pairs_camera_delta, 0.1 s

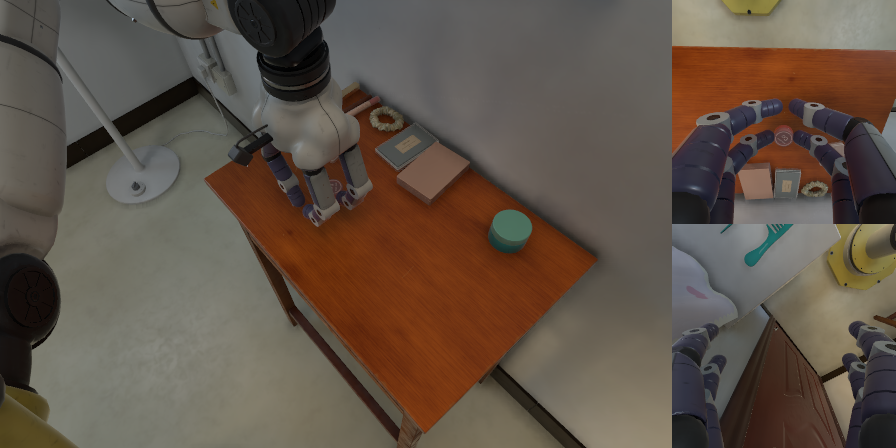R -29 893 -43, 9 55 83, -8 -83 55, 202, tips 29 -117 235, 29 116 235, -29 116 235, -29 -116 235. L -29 -49 734, 7 54 84, -64 -62 45, 8, tips 30 19 231, 29 -15 229, -29 -28 234, -29 28 234. Camera 652, -9 -54 -84

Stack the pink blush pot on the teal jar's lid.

R: position x=+0 y=+1 z=+0 rotation rx=+0.3 ry=+0.1 rz=-0.1 | L: position x=+29 y=+4 z=-10 rotation rx=-0.4 ry=+0.7 rz=-0.5 grip=-1 thumb thumb_x=+0 thumb_y=+0 thumb_z=+0 index index_x=+0 index_y=+1 index_z=+0 middle middle_x=+0 middle_y=+14 middle_z=-5 ring ring_x=+0 ring_y=-14 ring_z=-5
